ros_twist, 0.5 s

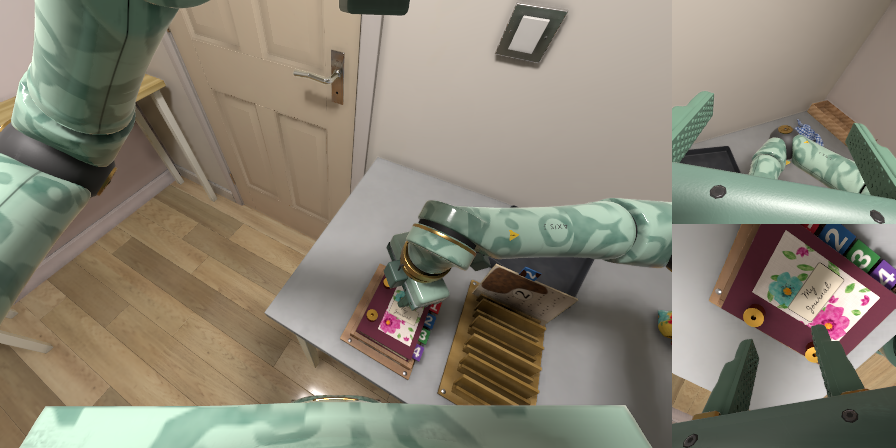R 328 -118 118, 9 7 -99, -96 -26 -11, 45. L 354 -117 575, 15 -99 -7, -96 -16 23, 110. Base. Head 0 54. Camera 129 0 595, 59 0 -81, 0 -100 0

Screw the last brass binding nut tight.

right_twist: {linear: {x: 0.083, y: -0.117, z: 0.038}, angular: {x: 0.13, y: -0.23, z: 0.17}}
right_gripper: {position: 0.045}
left_twist: {linear: {x: 0.000, y: 0.000, z: 0.000}, angular: {x: 0.00, y: 0.00, z: 0.00}}
left_gripper: {position: 0.110}
cmd_vel: {linear: {x: 0.000, y: 0.000}, angular: {z: 0.000}}
head: {pan: 0.00, tilt: 0.00}
